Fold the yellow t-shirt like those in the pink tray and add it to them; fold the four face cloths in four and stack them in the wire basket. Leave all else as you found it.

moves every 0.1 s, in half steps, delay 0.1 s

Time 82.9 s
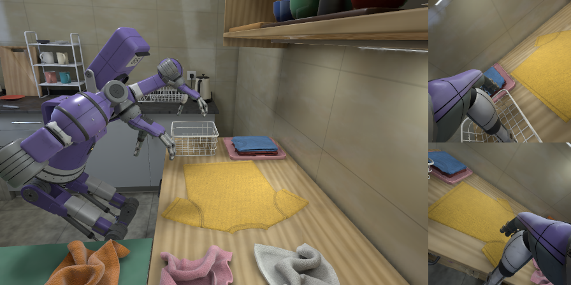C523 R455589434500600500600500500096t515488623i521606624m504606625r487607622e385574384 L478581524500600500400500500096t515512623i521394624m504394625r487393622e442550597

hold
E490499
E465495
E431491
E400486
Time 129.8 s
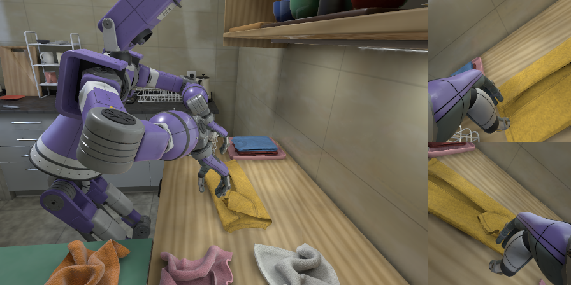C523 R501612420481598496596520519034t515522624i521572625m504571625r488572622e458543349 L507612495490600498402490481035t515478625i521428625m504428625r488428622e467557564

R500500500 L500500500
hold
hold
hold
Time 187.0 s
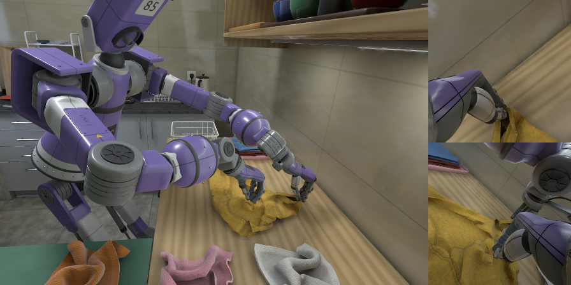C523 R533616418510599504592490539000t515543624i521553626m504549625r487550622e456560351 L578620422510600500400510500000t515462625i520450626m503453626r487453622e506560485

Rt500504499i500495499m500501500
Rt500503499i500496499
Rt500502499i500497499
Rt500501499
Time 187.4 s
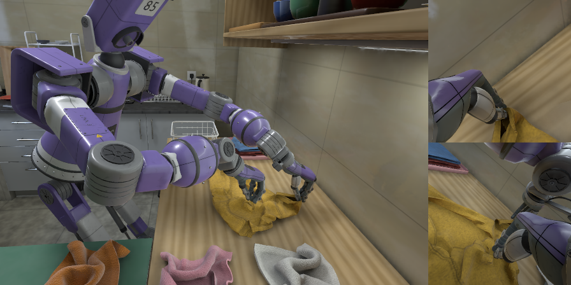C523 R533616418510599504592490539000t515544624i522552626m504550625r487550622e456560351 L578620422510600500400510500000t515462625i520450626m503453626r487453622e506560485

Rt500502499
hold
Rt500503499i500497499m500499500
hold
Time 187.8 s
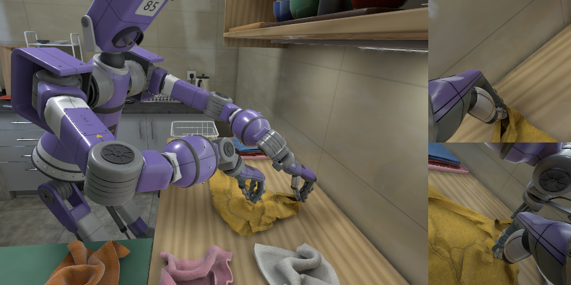C523 R533616418510599504592490539000t515543624i522552626m504550625r487550622e456560351 L578620422510600500400510500000t515462625i520450626m503453626r487453622e506560485

hold
hold
Rt500502499
hold
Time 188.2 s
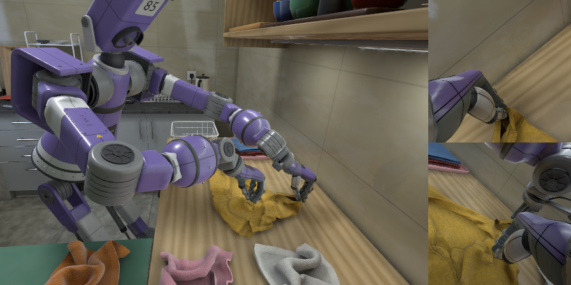C523 R533616418510599504592490539000t515543624i522552626m504549625r487550622e456560351 L578620422510600500400510500000t515462625i520450626m503453626r487453622e506560485

hold
Rt500503499
hold
hold
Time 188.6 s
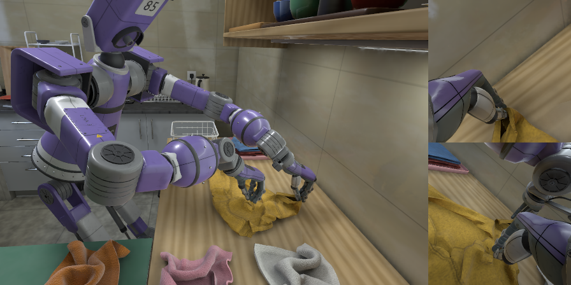C523 R533616418510599504592490539000t515543624i522552626m504549625r487550622e456560351 L578620422510600500400510500000t515462625i520450626m503453626r487453622e506560485

hold
hold
hold
hold
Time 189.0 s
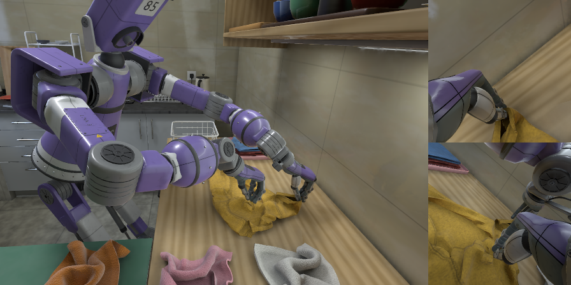C523 R533616418510599504592490539000t515543624i522552626m504549625r487550622e456560351 L578620422510600500400510500000t515462625i520450626m503453626r487453622e506560485

hold
hold
hold
hold
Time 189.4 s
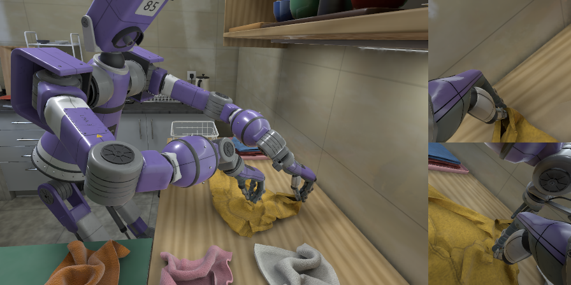C523 R533616418510599504592490539000t515543624i522552626m504549625r487550622e456560351 L578620422510600500400510500000t515462625i520450626m503453626r487453622e506560485

hold
hold
hold
hold
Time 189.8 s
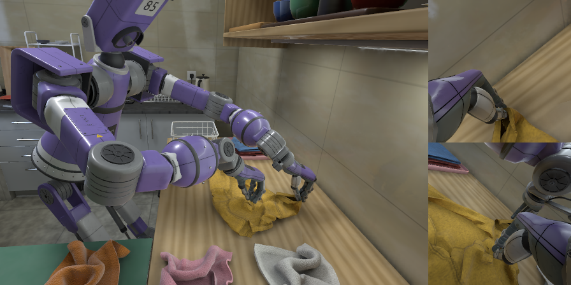C523 R533616418510599504592490539000t515543624i522552626m504549625r487550622e456560351 L578620422510600500400510500000t515462625i520450626m503453626r487453622e506560485

hold
hold
hold
hold
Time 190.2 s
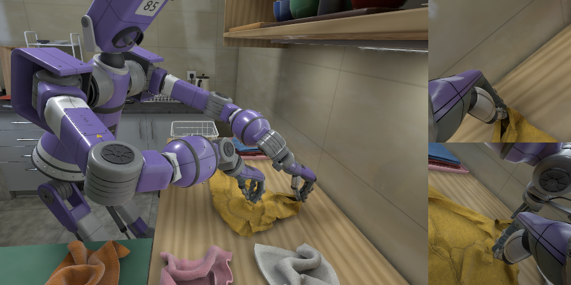C523 R533616418510599504592490539000t515543624i522552626m504549625r487550622e456560351 L578620422510600500400510500000t515462625i520450626m503453626r487453622e506560485

hold
hold
Ri499498499
hold
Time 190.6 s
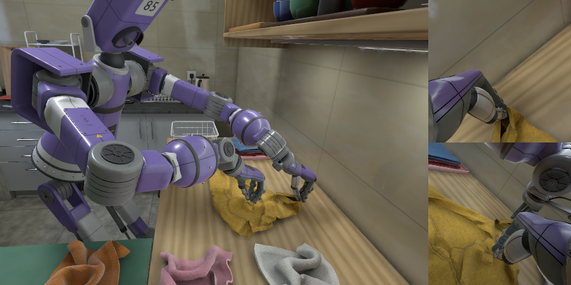C523 R533616418510599504592490539000t515543624i522552626m504549625r487550622e456560351 L578620422510600500400510500000t515462625i520450626m503453626r487453622e506560485

hold
hold
hold
hold
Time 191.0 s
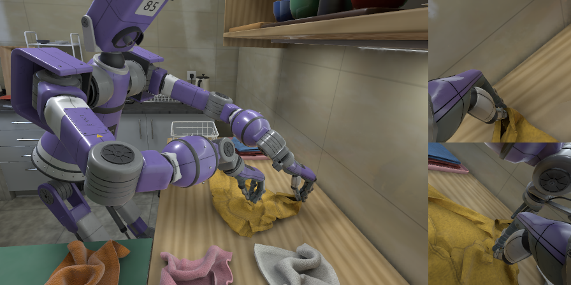C523 R533616418510599504592490539000t515543624i522552626m504549625r487550622e456560351 L578620422510600500400510500000t515462625i520450626m503453626r487453622e506560485

hold
hold
hold
hold
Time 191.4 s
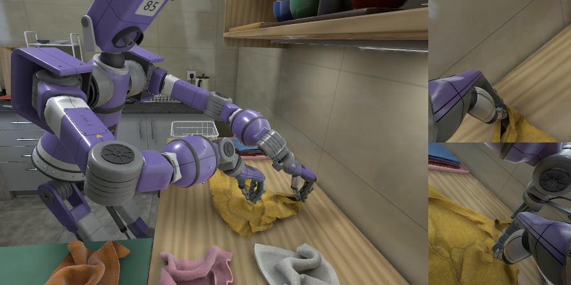C523 R533616418510599504592490539000t515543624i522552626m504549625r487550622e456560351 L578620422510600500400510500000t515462625i520450626m503453626r487453622e506560485

hold
hold
hold
hold
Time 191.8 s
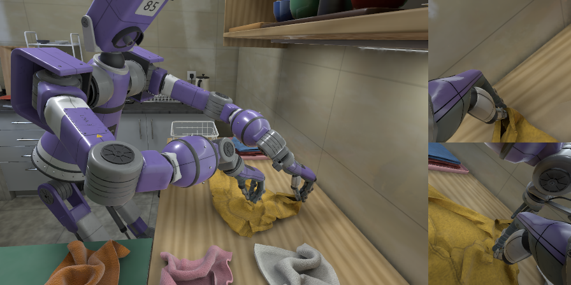C523 R533616418510599504592490539000t515543624i522552626m504549625r487550622e456560351 L578620422510600500400510500000t515462625i520450626m503453626r487453622e506560485

hold
hold
Rt500502499
hold
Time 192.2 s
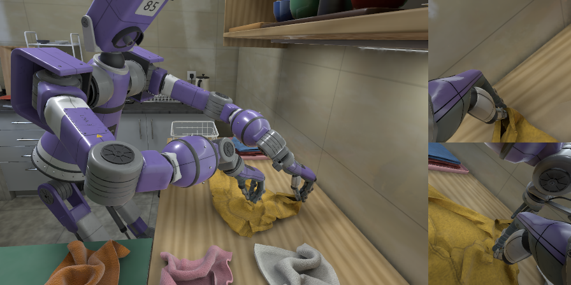C523 R533616418510599504592490539000t515543624i522552626m504549625r487550622e456560351 L578620422510600500400510500000t515462625i520450626m503453626r487453622e506560485

R500502500499502503500t499498499i500501500m500504500r500504500
R501504502t499488500i501511501m500513501r500508500
R503506501499502503500t499479500i502519501m500518502r500518500
R503510501499504503500t500480500i500518500m500517500r500514500
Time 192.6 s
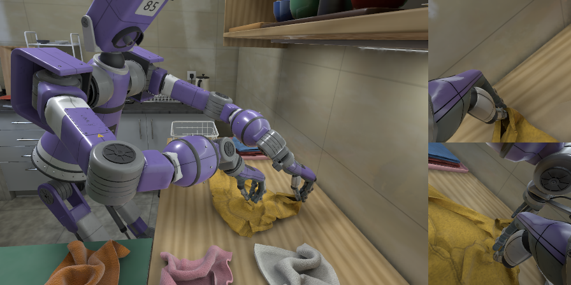C523 R533617418508600504592491538006t514536623i522558626m504557625r487556622e456560352 L578620422510600500400510500000t515462625i520450626m503453626r487453622e506560485

R503512501497504504500t500488500m500511499r500509499
R501512502497504504500r500506500e508496507
R501508502499504503500t501499500m500502500
R503506501499504503500t501501501i499500500r500503500
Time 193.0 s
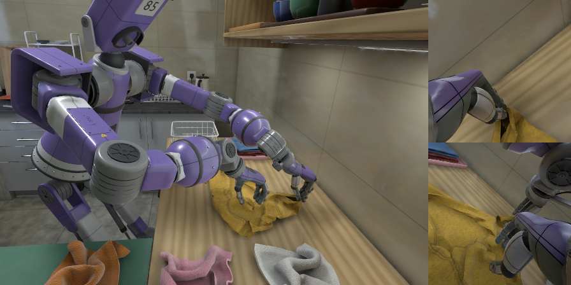C523 R534619418506600502593494535037t514520624i522573626m504571625r487570622e458560353 L578620423510600500400510500000t515462625i520450626m503453626r487453622e506560485

R500510500
R500512500i500499499
R500516500501500502500i500499499
R500520500499500503500t500501500
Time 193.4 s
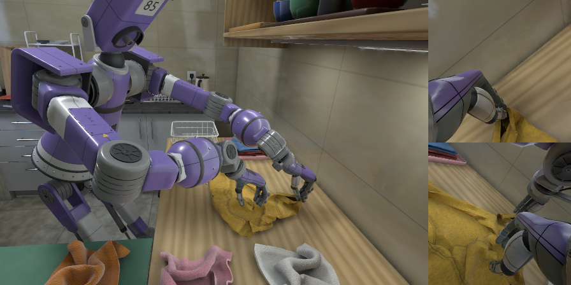C523 R534621418505600502594495534035t515521624i521572625m504571625r487572622e458561354 L578620422510600500400510500000t515462625i520450626m503453626r487453622e506560484

R500522500
R500522500
R500520500
R500516500501500502500
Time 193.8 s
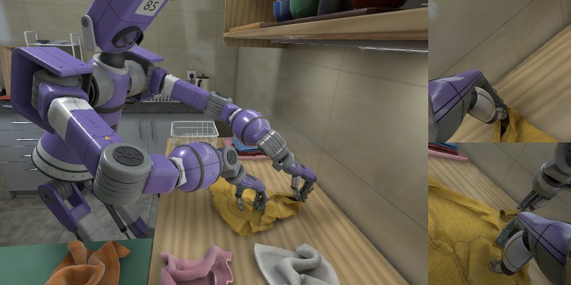C523 R534626418504600501594496534035t515522624i521572625m504571625r487572622e458563355 L578620422510600500400510500000t515462625i520450626m503453626r487453622e506560484

R502510499
hold
hold
hold
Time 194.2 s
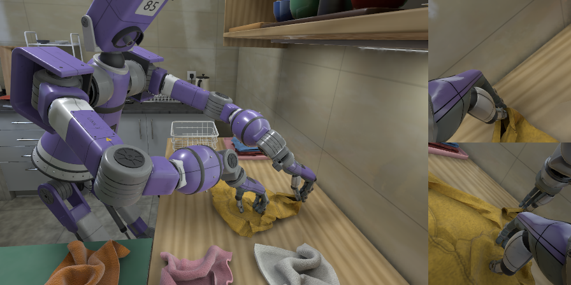C523 R534628418503600502594497534034t515522624i521572625m504571625r487572622e458564356 L578620422510600500400510500000t515462625i520450626m503453626r487453622e506560484

R501500502t500504500i500498500m500497500r500497500
R503500501t500505500i500496500m500495500r500495500
R505500502t500505500r500495500
R505498502t500505500i500496500m500495500r500495500
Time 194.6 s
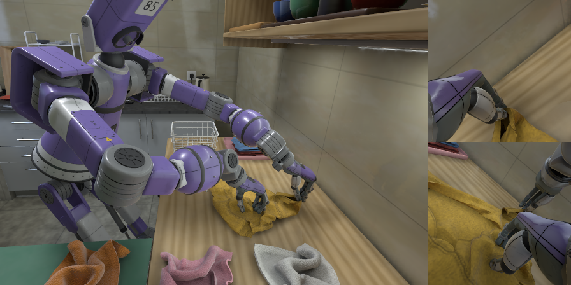C523 R534628418503600502594497534028t515526625i521569625m504568625r487568622e458564356 L578620422510600500400510500000t515462625i520450626m503453626r487453622e506560484

R505498502t500505500i500496500m500495500r500495500
R505500502t500505500i500496500m500495500r500495500
Rt500504500i500496500m500495500r500495500
R503500501t500505500i500496500m500495500r500495500
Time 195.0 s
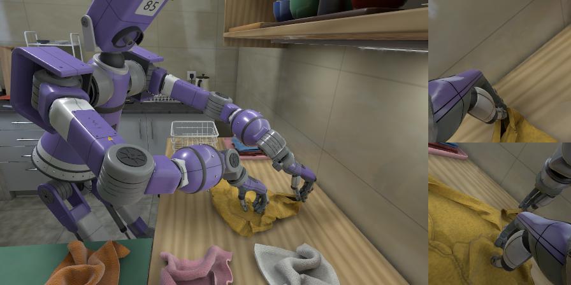C523 R535628419503600502594497534017t515531625i521564625m504562625r487562622e459564357 L578620422510600500400510500000t515462625i520450626m503453626r487453622e506560484

R505500502t500505500i500496500m500495500r500495500
R505500502t500505500i500496500m500495500r500495500
R504500503t500505500i500495500m500495500r500495500
R503500501t500505500i500495500m500495500r500495500
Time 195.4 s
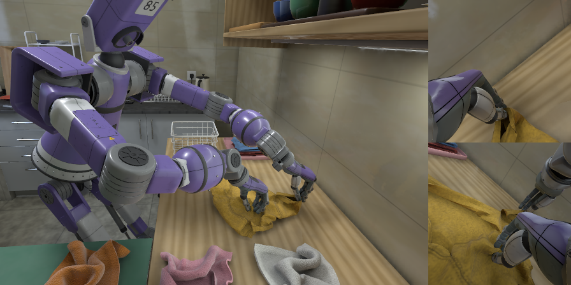C523 R536628419503600502594497534005t515537625i521559625m504555625r487555622e460564358 L578620422510600500400510500000t515462625i520450626m503453626r487453622e506560484

R503500501t500506500i500495500m500495500r500495500
Rt500507500i500495500m500495500r500494500
Rt500507499i500494500m500494500r500495500
Ri500493499
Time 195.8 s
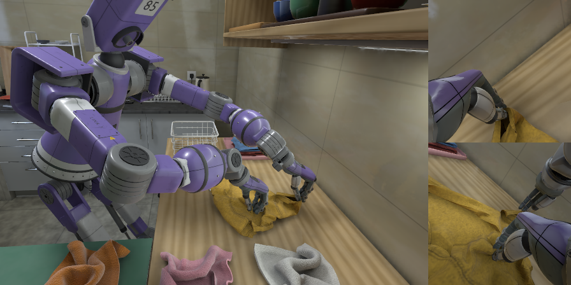C523 R536628419503600502594497534000t515539626i522555627m504551627r487548622e460564358 L578620422510600500400510500000t515462625i520450626m503453626r487453622e506560484

Rt500504498i500491498
Rt501516496i499493497m501495497
Rt502524493i498490496m501494496
Rt502531489i498487494m501492495
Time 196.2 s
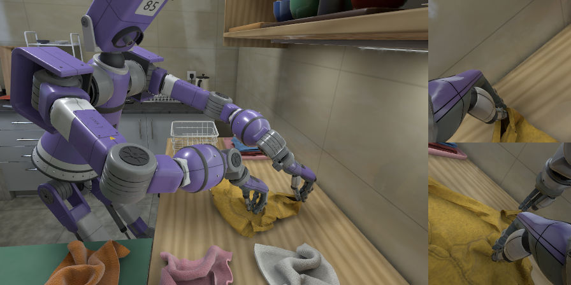C523 R536627419503600502594497534000t515540626i522553626m504551627r487547622e460564358 L578620422510600500400510500000t515462625i520450626m503453626r487453622e506560484

hold
R499496498
R496490497
R494480496
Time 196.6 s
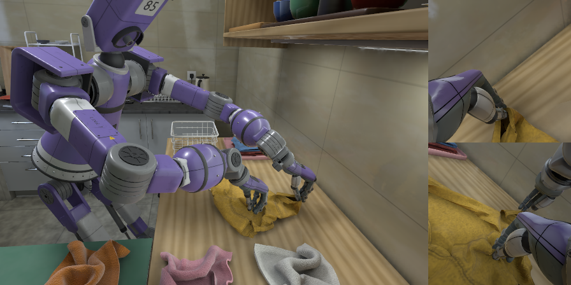C523 R536627419503600502594497534000t515541626i522553626m503551627r487547622e460564358 L578620422510600500400510500000t515462625i520450626m503453626r487453622e506560484

R492474497
R489474496
R489472496
R492474497
